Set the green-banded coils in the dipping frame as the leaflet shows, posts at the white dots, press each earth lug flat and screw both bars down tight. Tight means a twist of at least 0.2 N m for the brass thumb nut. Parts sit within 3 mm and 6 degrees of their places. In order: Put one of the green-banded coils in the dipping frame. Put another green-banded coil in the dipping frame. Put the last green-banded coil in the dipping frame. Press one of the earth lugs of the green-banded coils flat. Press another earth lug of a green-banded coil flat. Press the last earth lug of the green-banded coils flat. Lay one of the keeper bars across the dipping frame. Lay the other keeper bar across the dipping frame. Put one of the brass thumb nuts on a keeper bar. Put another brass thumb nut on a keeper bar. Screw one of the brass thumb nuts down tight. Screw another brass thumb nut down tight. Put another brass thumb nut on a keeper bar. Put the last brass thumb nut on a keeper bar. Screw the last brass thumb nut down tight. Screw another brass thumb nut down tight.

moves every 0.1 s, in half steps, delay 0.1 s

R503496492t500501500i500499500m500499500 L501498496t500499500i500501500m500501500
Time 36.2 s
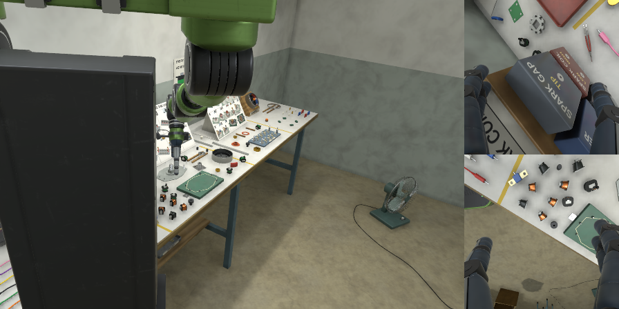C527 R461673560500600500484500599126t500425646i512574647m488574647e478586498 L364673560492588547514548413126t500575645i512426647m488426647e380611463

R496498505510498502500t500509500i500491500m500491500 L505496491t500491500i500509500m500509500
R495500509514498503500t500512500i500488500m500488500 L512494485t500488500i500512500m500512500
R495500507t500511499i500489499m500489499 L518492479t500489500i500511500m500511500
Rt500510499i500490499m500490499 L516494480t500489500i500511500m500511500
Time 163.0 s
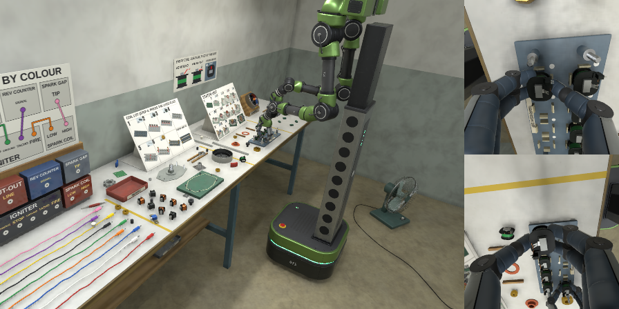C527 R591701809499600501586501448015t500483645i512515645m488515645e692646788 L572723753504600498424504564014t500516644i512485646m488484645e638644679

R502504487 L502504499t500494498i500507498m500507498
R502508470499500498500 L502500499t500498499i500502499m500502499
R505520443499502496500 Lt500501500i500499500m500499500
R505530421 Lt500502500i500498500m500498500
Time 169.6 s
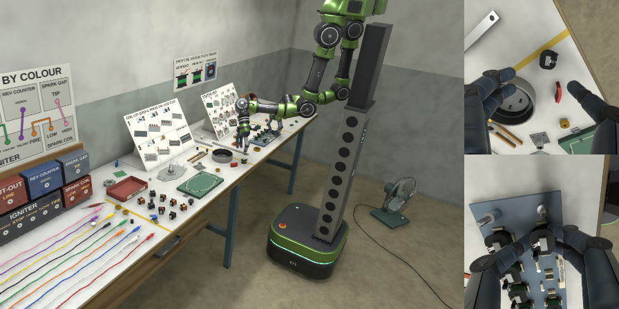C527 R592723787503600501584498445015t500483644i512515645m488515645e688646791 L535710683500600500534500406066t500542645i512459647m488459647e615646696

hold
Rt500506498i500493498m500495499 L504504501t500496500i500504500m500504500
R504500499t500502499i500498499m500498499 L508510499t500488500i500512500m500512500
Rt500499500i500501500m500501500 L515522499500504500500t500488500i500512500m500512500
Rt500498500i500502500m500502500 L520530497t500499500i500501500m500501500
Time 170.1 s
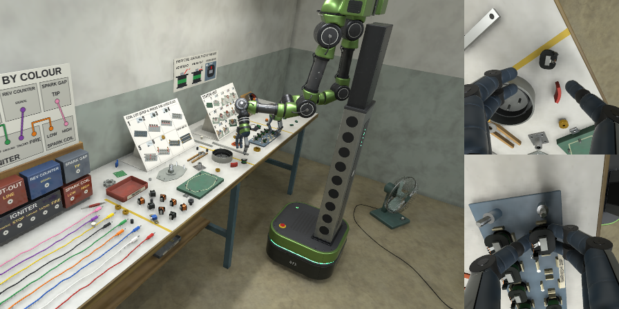C527 R592723787503600501584498445016t500483644i512516646m488516646e688646791 L535710683500600500535500406057t500538645i512463647m488463647e615646696

Rt500497500i500503500m500503500 L524538495503506501500t500494499i500505499m500505499
R503498501t500496500i500504500m500504500 L524544495t500499500i500501500m500501500
R503494501t500491501i500510501m500510501 L520548497t500493499i500506499m500506499
R503488501t500492501i500512501m500512501 L515548499500502500500t500498500i500502500m500503500
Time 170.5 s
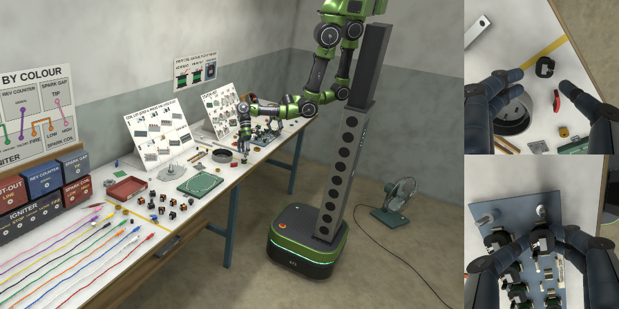C527 R592723787504600501584497445021t500479644i512518645m488517645e688646791 L538716682500600500532500405043t500530645i512470646m488470646e617646695

R502474499i500510501m500512501 L508546499t500497500i500502500m500503500
R502458499t500499500i500503500m500505500 L504540501t500492498i500506499m500506499
R502444499i500499500m500500501 L504532501t500499500i500501500m500501500
R502438499m500498500 L503524501t500502501m500499501
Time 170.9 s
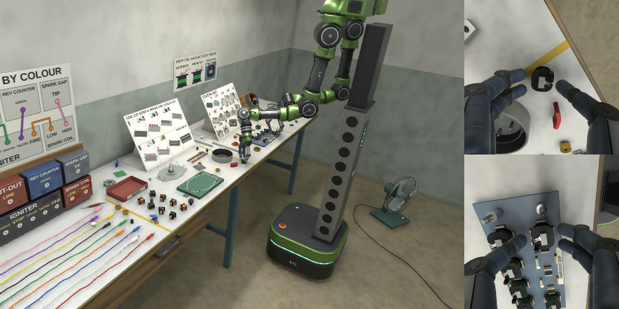C527 R592720787504600501584497445040t500472645i512528646m488529646e689646791 L539723682500600500532500405035t500526645i512474646m488474646e617646695

R502444499m500498500 Li500498501m500497501
R503458501 L502506499
R503476501m500499500 Lt500501500
R503488501
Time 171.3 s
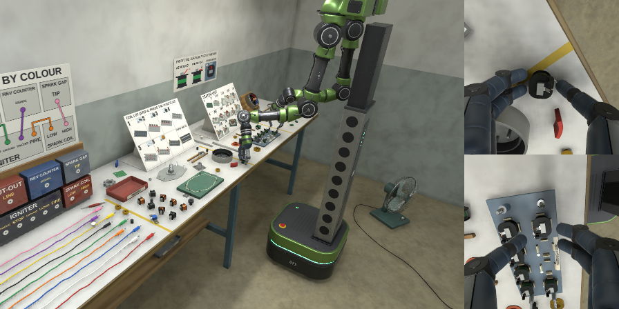C527 R592711787503600501584498445038t500472645i512527646m488528646e690646791 L539726682500600500531500405037t500527645i512473646m488474647e617646696

hold
hold
hold
L502498499500502500500t500492500i500508500m500509500
Lt500498500i500502500m500502500
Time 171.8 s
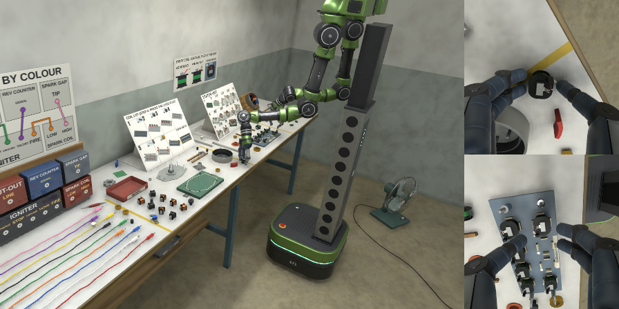C527 R592710787504600501584497445037t500472645i512527646m488527646e690646791 L539726682500600500531500405037t500527645i512473647m488473647e617646695

Lt500494499i500505499m500506499
Lt500495500i500505500m500506500
Lt500496500m500505500
Lt500496500i500504500m500504500
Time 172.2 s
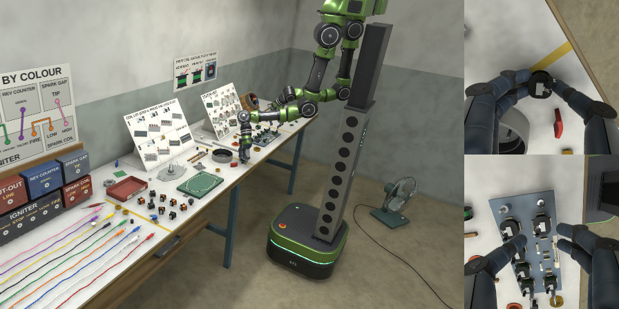C527 R592710787504600501584497445037t500472645i512527646m488527646e690646791 L539726682500600500531500405023t500520645i512480646m488481647e617646695

Lt500498499i500501499m500502499
L503498501t500494498i500504498m500505498
L503492501t500489496i500508497m500509497
L503484501t500489496m500509497
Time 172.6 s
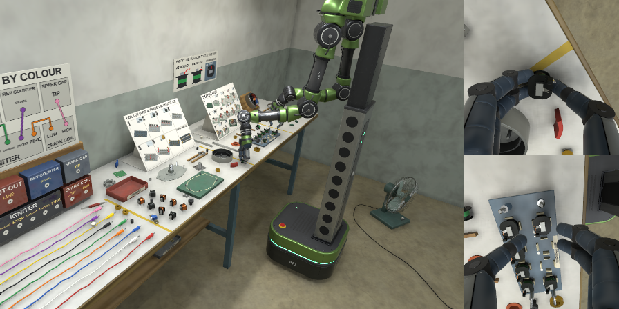C527 R592710787504600501584497445037t500472645i512527646m488527646e690646791 L539726682500600500531500405017t500517644i512483645m488483646e617646695

L503464501t500490496i500508498m500509497
L502444499m500509497
L502426499t500491497
L502420499
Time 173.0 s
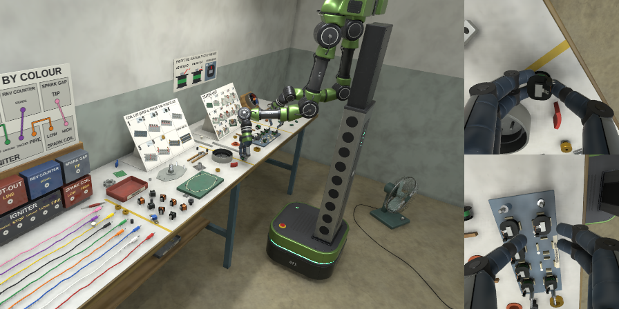C527 R592710787504600501584497445037t500472645i512527646m488527646e690646791 L539721682500600500531500405015t500516644i512483646m488484646e618646695

L502432499
L502452499
L503472501
hold
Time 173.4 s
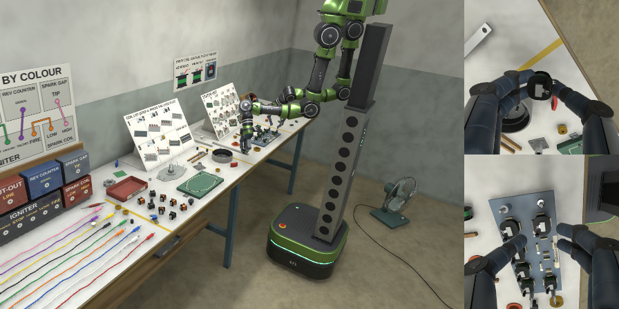C527 R592710787504600501584497445037t500472645i512527646m488527646e690646791 L539711682500600500531500405015t500516644i512484646m488484646e620646695

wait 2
L502498499
hold
R504498501 L503498501
R514490503 L506496515500510500500
R528478511 L508492533500526500500
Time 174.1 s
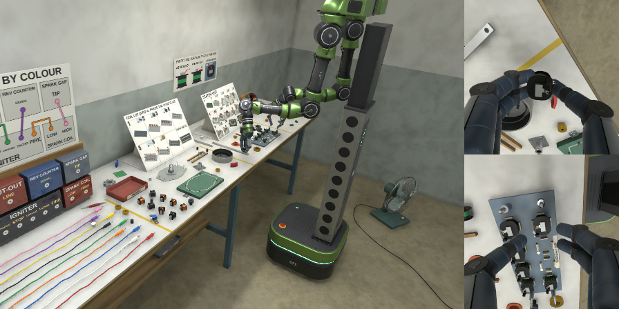C527 R592710787504600501584497445037t500472645i512527646m488527646e690646791 L539710682500600500531500405015t500516644i512484646m488484646e620646695

R553456521 L516484567500550500500
R573440531 L524478595500574500500
R588428538 L532474627500596500500
R590426537 L541474647501614497500
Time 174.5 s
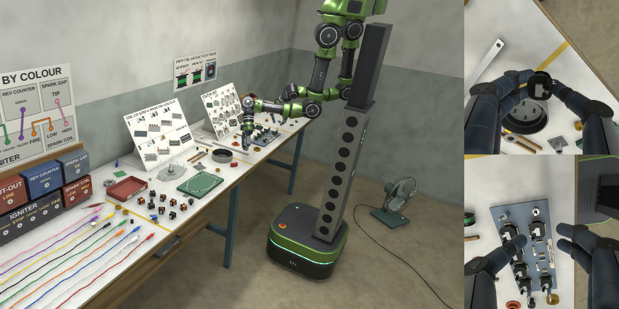C527 R598705789504600501584497445037t500472645i512527646m488527646e697645792 L541709690500600500510500401015t500516644i512484646m488484646e624647695

R575438530 L548478655501622497500
R555456522 L555482657503628497500
R530474512 L563490654503628497500
L569496654505630496500
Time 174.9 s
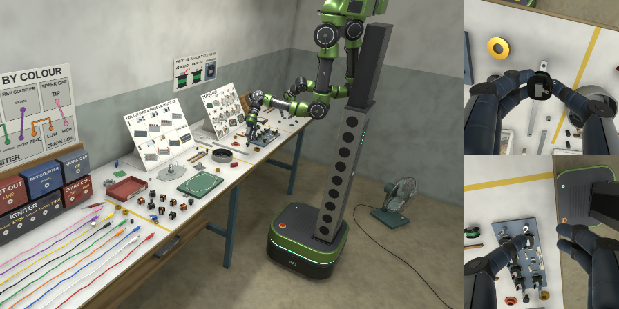C527 R610695795503600501584498445037t500472645i512527646m488527646e709642792 L547705713502600499450500413015t500516644i512484646m488484646e632646691

L577504651505628496500
L584510648507628495500
L593516643507628495500
L598522639507626495500
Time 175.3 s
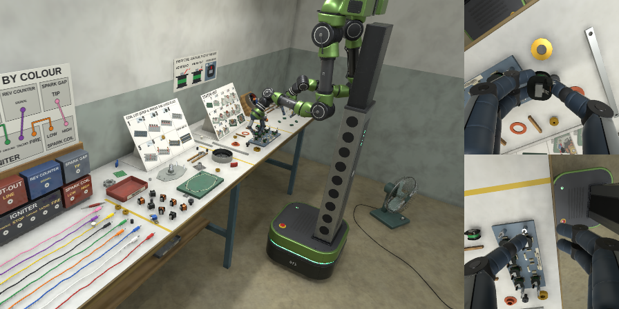C527 R612693795504600501584497445037t500472645i512527646m488527646e711642792 L558705736503600498407502464015t500516644i512484646m488484646e635645685

R502500499 L595524627507618495500
L587526611507606495500
L570522585507582495500
L550516561507558495500
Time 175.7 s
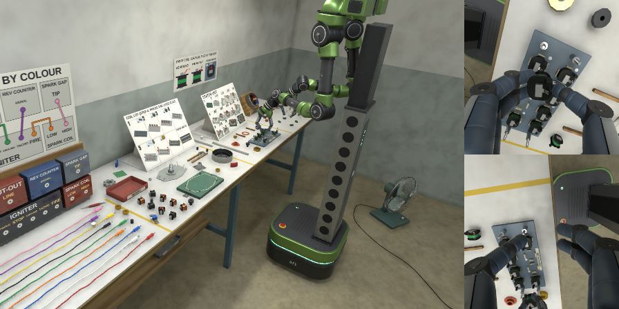C527 R612693795504600501584497445037t500472645i512527646m488527646e711642792 L574709759504600497406505534015t500516644i512484646m488484646e633645681

L530510536506534498500
hold
hold
hold
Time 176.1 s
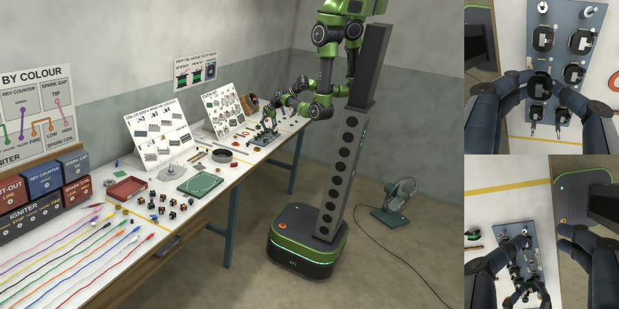C527 R612693796504600501584497445037t500472645i512527646m488527646e711642792 L578711765505600498414505551015t500516644i512484646m488484646e632645681

hold
L501504497
L501510497499500498500
L501520497
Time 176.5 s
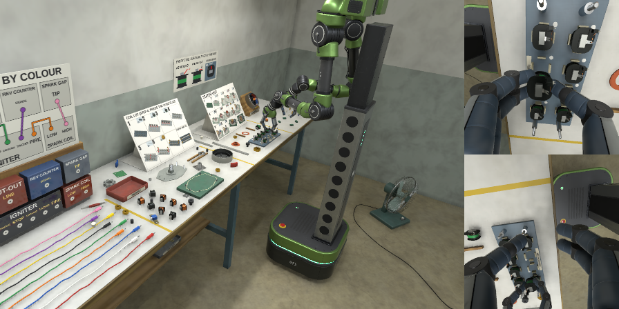C527 R612693796504600501584497445037t500472645i512527646m488527646e711642792 L579711765505600499415505552015t500516644i512484646m488484646e632645681

L502528499
L504534499
L504538499
L504536499
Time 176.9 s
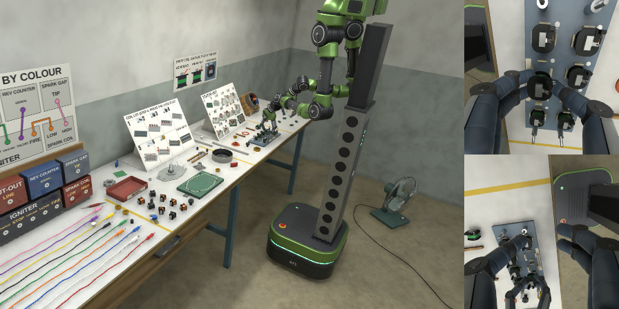C527 R612693796504600501584497445037t500472645i512527646m488527646e711642792 L579716764506600498415506552015t500516644i512484646m488484646e632645682

L502534499
L502528499
L502524499
L501516497m500510496
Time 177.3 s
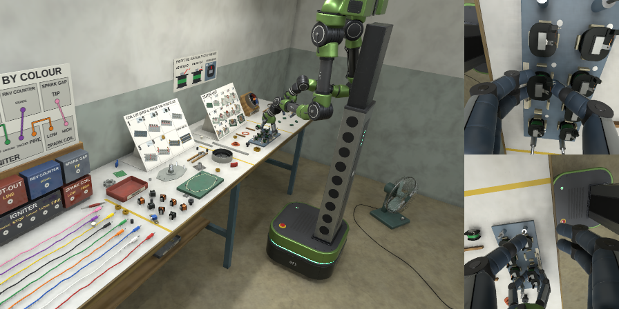C527 R612693796504600501584497445037t500472645i512527646m488527646e711642792 L579721765506600498415506552015t500516644i512484646m488484646e631645682

L502510499
hold
L502502499
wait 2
R507494508 Lt500496499i500503499m500505499
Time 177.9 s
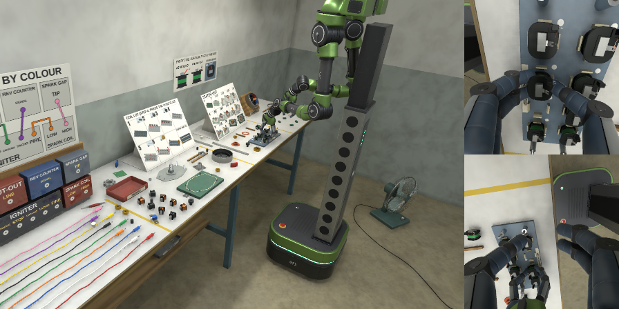C527 R612693795504600501584497445037t500472645i512527646m488527646e711642792 L579723765506600498415506552015t500516644i512484646m488484646e631645683

R514486520 L501500497t500501500i500501500m500501500
R525472538 Lt500502500i500499500m500499500
R534462553 Lt500503500i500497500m500498500
R540456562 Lt500503500i500496500m500496500
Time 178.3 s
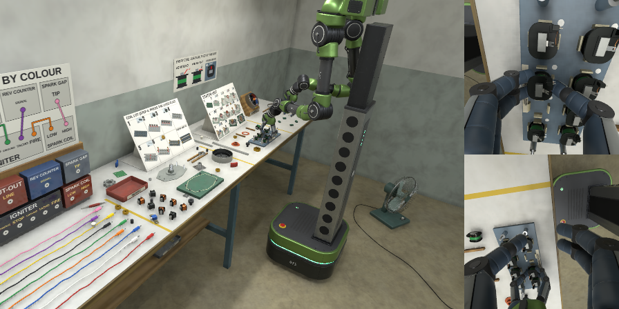C527 R614692798504600501584497445037t500472645i512527646m488527646e712641791 L579723764506600498415506552018t500518644i512483646m488483646e631645683

R540456564 L500498500t500508500i500492500m500491500
R534462553 L500494500t500509501i500490501m500489500
R525472540 L502488499i500490501m500489501
R515482522 L502474499500502500500t500503501i500496501m500495501
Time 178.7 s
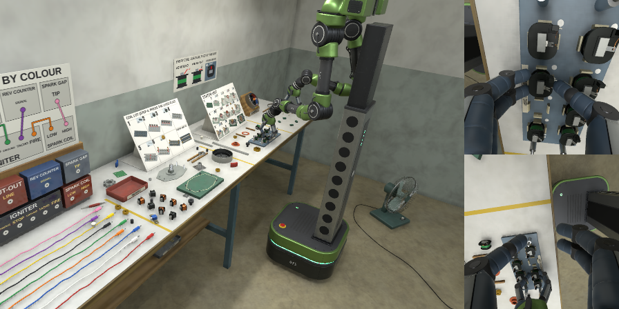C527 R619685808504600500584497445037t500472645i512527646m488527646e717640784 L579723764506600498415506552032t500525644i512476646m488476646e631645683

L501456502500500500500m500500501
L498436513502490499500i500501500m500502500
L495422532502476499500
R502500499 L491414563505452496500
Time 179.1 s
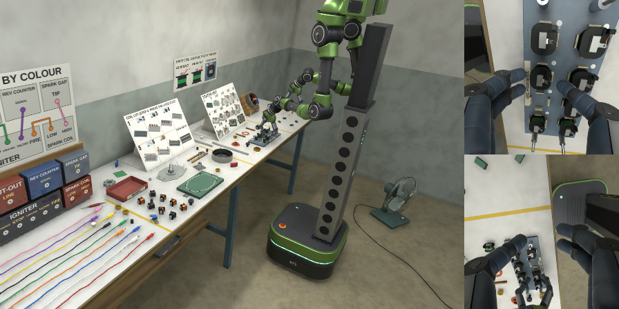C527 R621683810504600501584497445037t500472645i512527646m488527646e717639782 L579717765506600499415506552039t500528645i512472647m488472647e631645682

L488410596504430494500
L485412627505408490500
L482414647506392487500
L480416661505384485500
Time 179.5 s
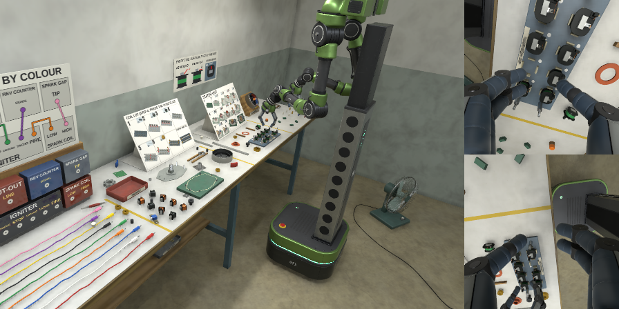C527 R621683810504600501584497445037t500472645i512527646m488527646e717639782 L577704777509600503403508523038t500528645i512473647m488473647e625646693

L481416663505380483500
L480418654501386480500
L483424640501396480500
L487438609500416483500
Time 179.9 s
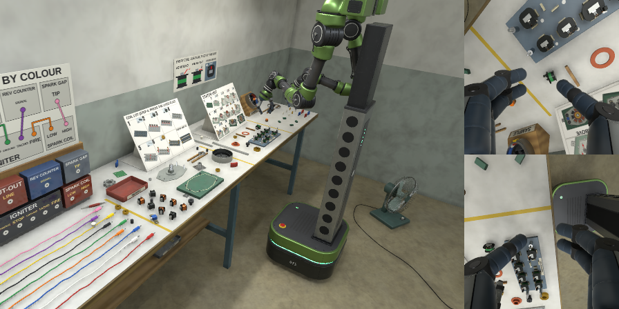C527 R621683811504600501584497445037t500472645i512527646m488527646e717639782 L574692802512598513409517463038t500528645i512473647m488473647e614642721

L490454578500438487500
L495472544501464491500
L497486520501482496500
hold
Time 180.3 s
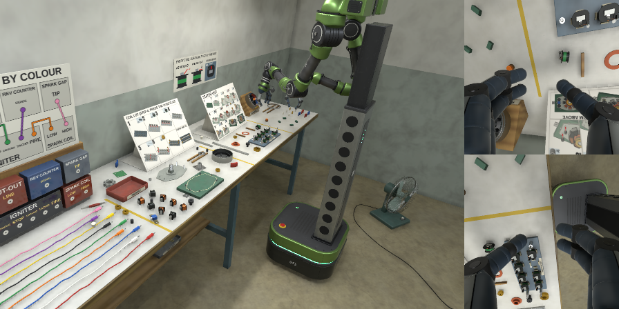C527 R621683811504600501584497445037t500472645i512527646m488527646e717639782 L572684818514597519432523430038t500528645i512473647m488473647e607634740

hold
hold
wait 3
R501498496 L501498496
hold
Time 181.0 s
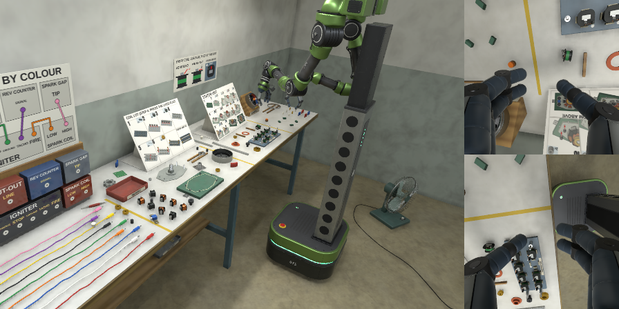C527 R621683811504600501584497445037t500472645i512527646m488527646e717639782 L572683819514597519434524429038t500528645i512473647m488473647e607633740

hold
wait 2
R499504498 L501504497
R499516498e497518499 L501516497e500516500
R501534497e497536499 L501534497e500534500
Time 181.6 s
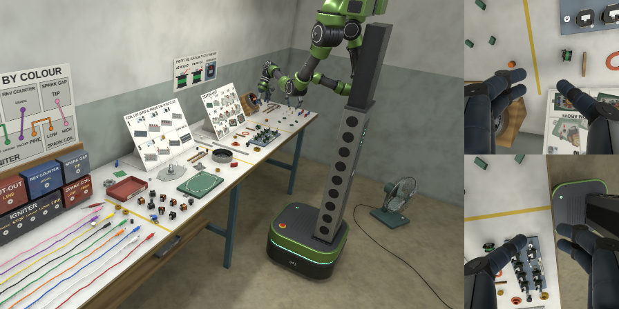C527 R621684810504600501584497445037t500472645i512527646m488527646e717639782 L572684818514597519434524429038t500528645i512473647m488473647e607633740

R501554497e499552498 L501554497e500552500
R501566497e500558500 L501566497e500558500
R501568497e500558500 L499566498e500558500
R501564497e500558500 L501562497e500558500
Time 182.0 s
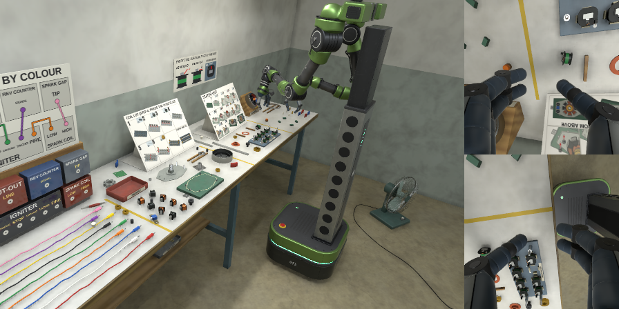C527 R621693810504600501584497445037t500472645i512527646m488527646e717647782 L572693818514597519434524429038t500528645i512473647m488473647e607642740

R501554497e497558499 L501554497e500558500
R501540497e496558499 L501540497e498554501
hold
hold
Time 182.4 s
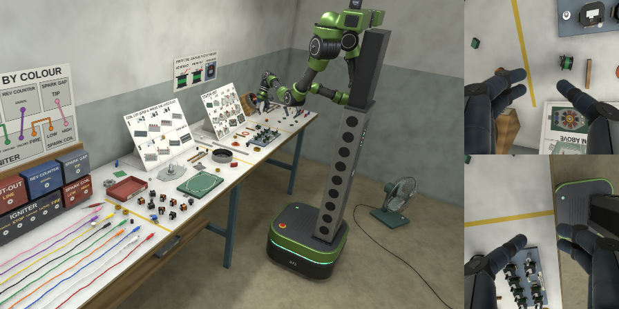C527 R621700810504600501584497445037t500472645i512527646m488527646e718654782 L572700818514597519434524429038t500528645i512473647m488473647e607649740

hold
hold
L501514497t500503500i500498500m500497500
L501530497t500511500i500489500m500489500
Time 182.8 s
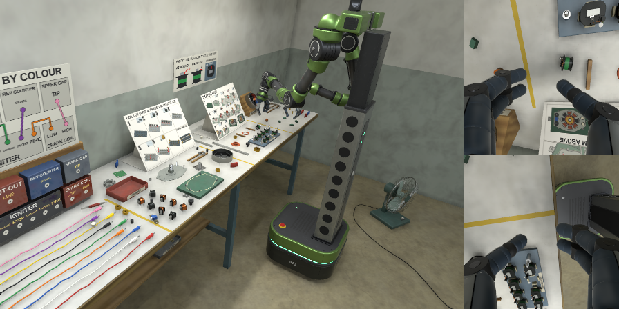C527 R621701810504600501584497445037t500472645i512527646m488527646e717657782 L572701818514597519434524429038t500528645i512473647m488473647e607651740

L501556497497498499500t500513500i500487500m500486500
L502574499t500510500
L502578499497498497500
L502572499497500499500m500498500
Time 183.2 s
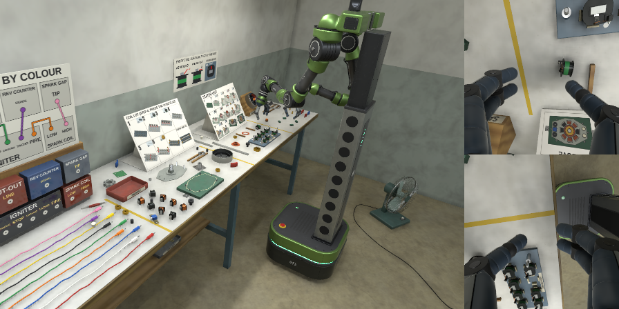C527 R621701810504600501584497445037t500472645i512527646m488527646e717657782 L572709819515597518434523428063t500541645i512461647m488460647e607651740

L501556497
L501540497i500499500
L501526497
L501514496
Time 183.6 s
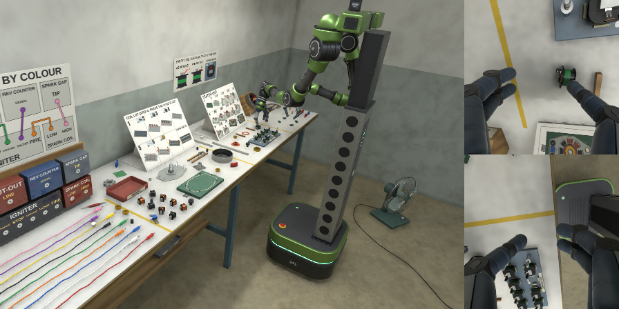C527 R621701810504600501584497445037t500472645i512527646m488527646e717657782 L572718819515597517434523428065t500541645i512459647m488459647e606650742

L497510492
L494512489
L490512484t500502501
L487514481t500503501
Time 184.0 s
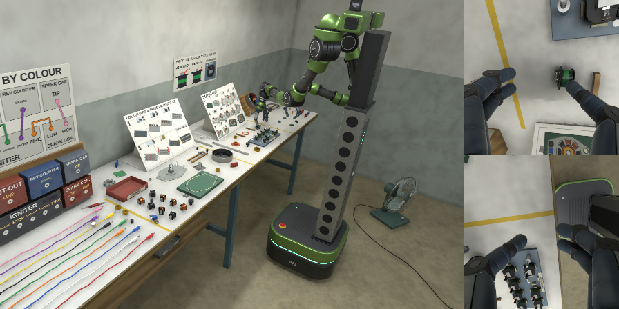C527 R621701810504600501584497445037t500472645i512527646m488527646e717657782 L571719817514598516434521428065t500541645i512459647m488459647e606650741

L487516481
L487508483
L490498484t500499500
L491486486498500501500
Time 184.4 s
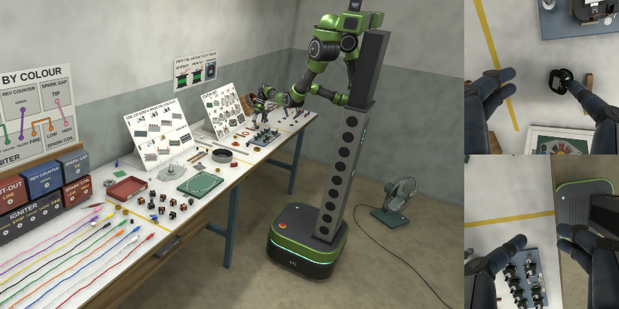C527 R621701811504600501584497445037t500472645i512527646m488527646e717657782 L569721815515597517434522428067t500543646i512459647m488459647e606651740

L486464492490500508500
L480446497483500517500
L473438501475500524500
L471442502474500527500
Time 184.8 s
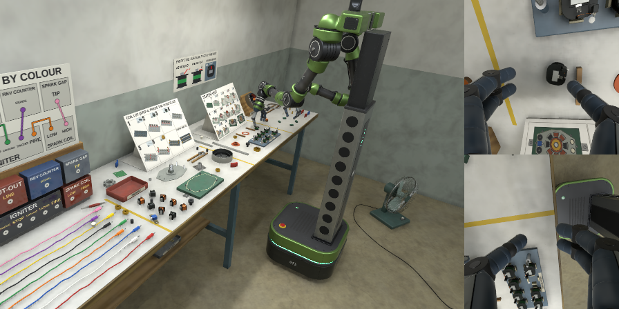C527 R621701810504600501584497445037t500472645i512527646m488527646e717657782 L567716814511599512433516427066t500542646i512459647m488459647e605651740

L477460502478500521500
L489478500
hold
hold
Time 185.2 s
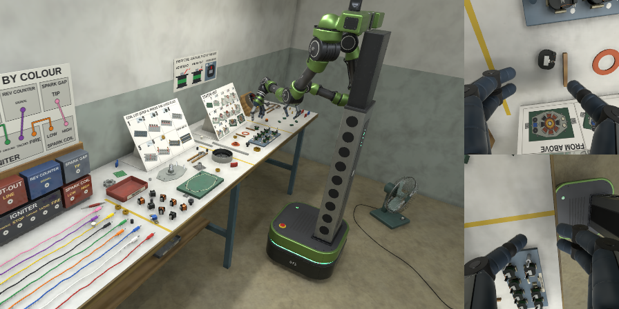C527 R621701811504600501584497445037t500472645i512527646m488527646e717657782 L563710814500600500432501426066t500542646i512459647m488459647e605647746

hold
hold
Rt500497500i500503500m500503500 L506494483499508498500
L513488465498518494500
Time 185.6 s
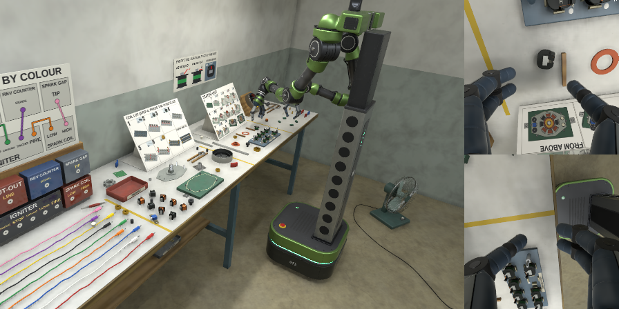C527 R621701810504600501584497445037t500472645i512527646m488527646e717657782 L563710814500600500432500426066t500542646i512459647m488459647e605647747

L526480431497538491500
L536474401495556487500
L548472370495574481500
L556470350496586478500
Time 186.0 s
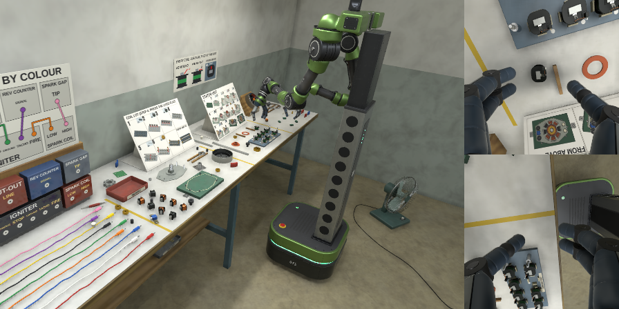C527 R621701811504600501584497445043t500470645i512530646m488530647e717657782 L567707805505600498419503442066t500542646i512459647m488459647e608653738

L562474337497594475500
R497500499 L564478332500598472500
R482500498 L563486330502598470500
R461502497500502500500 L562492332505596468500
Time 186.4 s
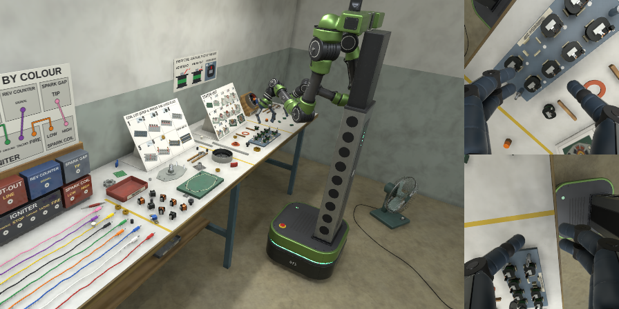C527 R621701810504600501584497445043t500470645i512530646m488530647e717657782 L577703780516598492402515487066t500542646i512459647m488459647e617662713

R423504494501506502500 L560500344508590469500
R389508494501508502500 L555504359509580471500
R356512491501510502500 L543506391509564478500
R335516492499512503500 L531504421506546483500
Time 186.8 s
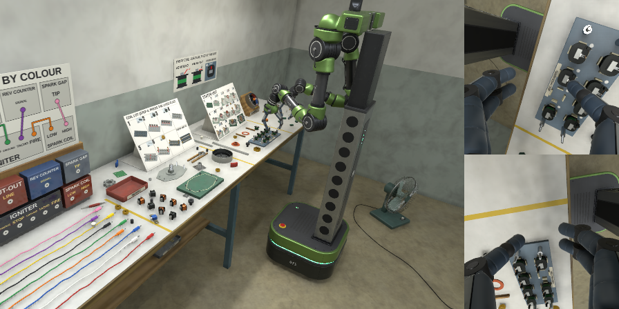C527 R609702810503600501582498443043t500469645i512530646m488530647e708660785 L586703756527595485411530533066t500542646i512459647m488459647e628664688

R322522491499514504500 L518502455
R320526491499514504500
R333528491499512504500
R352528492499510504500 L503500497
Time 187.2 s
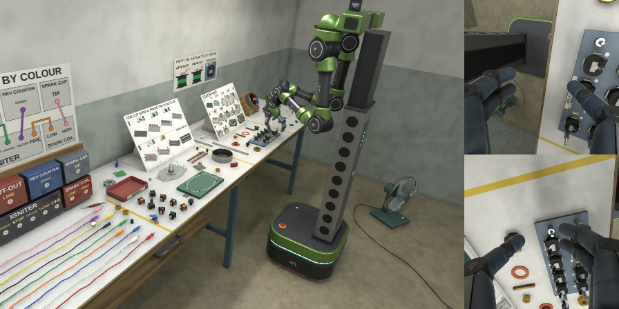C527 R582706808502600500578498437043t500469645i512530646m488530647e683664789 L589704749529594483418534547066t500542646i512459647m488459647e635662680

R387522493499508504500
R421516495
R456508497501504502500
R480502499501502502500
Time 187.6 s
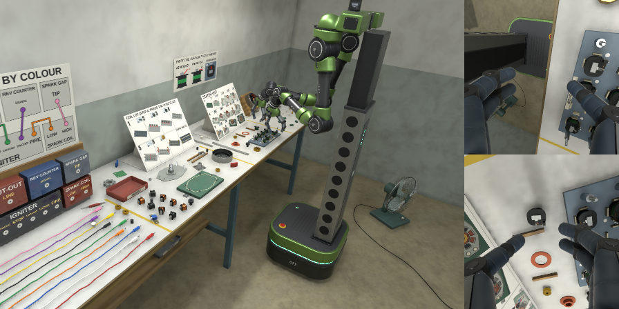C527 R564709807501600500575499434043t500469645i512530646m488530647e664662791 L589704748530594483419534547066t500542646i512459647m488459647e635662680

R496500499
hold
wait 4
R503498501
hold
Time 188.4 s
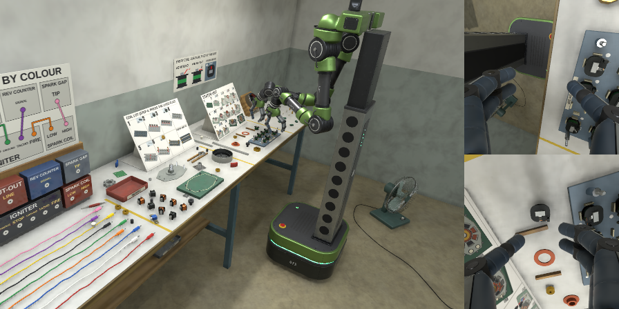C527 R562710807500600500575500434043t500469645i512530646m488530647e661662791 L589704748530594483419534547066t500542646i512459647m488459647e635662680

hold
R505506502
R507514506500502500500
R510528511
R514538514
R516548513500502500500
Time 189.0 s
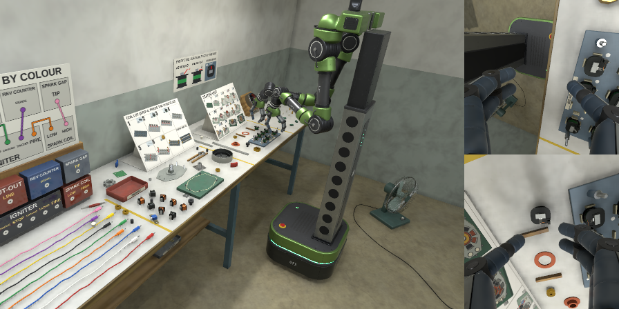C527 R563712808500600500574500433043t500469645i512530646m488530647e663662791 L589704748530594483419534547066t500542646i512459647m488459647e635662680

R514552514
R512552509501502502500
R508548505501502502500
R505540502
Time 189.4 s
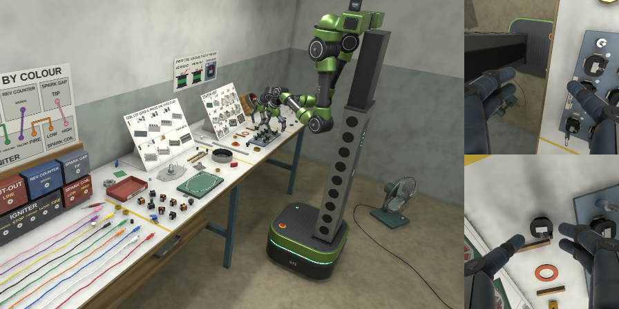C527 R565720811500600500574500433043t500469645i512530646m488530647e664663791 L589704748530594483419534547066t500542646i512459647m488459647e635662680

R503532501
R503524501
R502516499
hold
